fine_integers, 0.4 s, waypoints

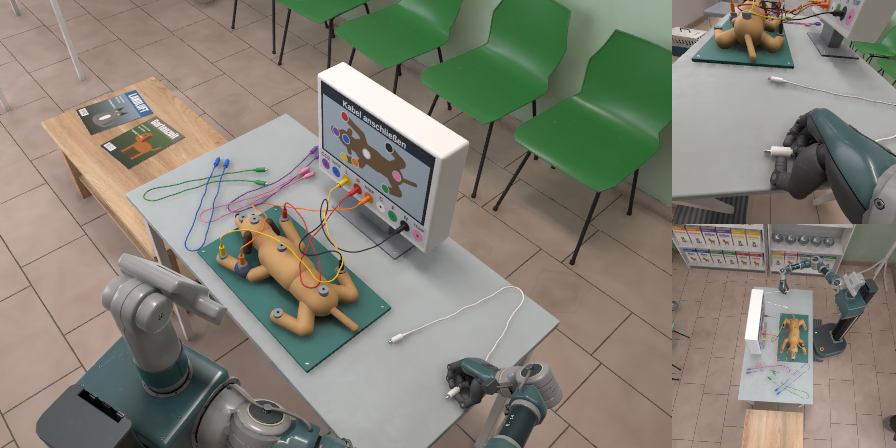R 446 -393 -4, -37 31 -88, 65 76 -1, 6, tips 18 31 106, 18 61 107, 6 44 74, -10 40 66, -22 39 59. Base. Camera -203 -468 1209, 58 34 -74, 51 -86 0
44557,-39293,-385,-9218,-24996,-2261,609,1846,3125,10635,1804,6099,10727,606,4368,7425,-990,3999,6614,-2159,3941,5913,0,0,0

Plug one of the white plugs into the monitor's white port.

44464,-39270,-642,-9203,-24976,-2224,0,1817,3932,10273,1911,5163,10391,607,4368,7226,-990,4099,6414,-2097,3968,5830,-10,-48,1
